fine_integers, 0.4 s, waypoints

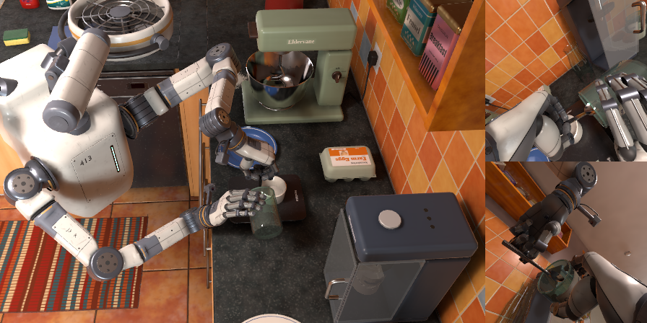R 496 196 150, 88 47 5, 0 -11 99, 66, tips 17 6 124, 21 88 125, 4 88 125, -13 88 122, -28 83 109. L 434 270 144, 10 0 -100, -75 -66 -7, 0, tips 18 -36 106, 19 -56 108, 5 -35 98, -10 -35 92, -21 -40 52. Camera 921 -368 1112, -44 50 -75, 75 66 1
49567,19604,15030,9968,14875,16664,6642,1726,635,12447,2071,8766,12525,380,8789,12533,-1284,8780,12163,-2781,8336,10912,43432,26974,14437,-28225,12729,-1340,0,1798,-3569,10594,1904,-5554,10844,548,-3523,9838,-963,-3493,9236,-2146,-4030,5204

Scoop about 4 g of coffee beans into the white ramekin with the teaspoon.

49574,19584,15108,9944,14869,16659,5163,1738,3921,11940,2051,7047,12430,390,7942,12436,-1186,8380,12158,-2780,8340,10910,43496,26943,14791,-27647,12560,578,0,1843,-4174,10281,1973,-5089,10568,546,-3553,9900,-984,-3460,9161,-2091,-4029,5268
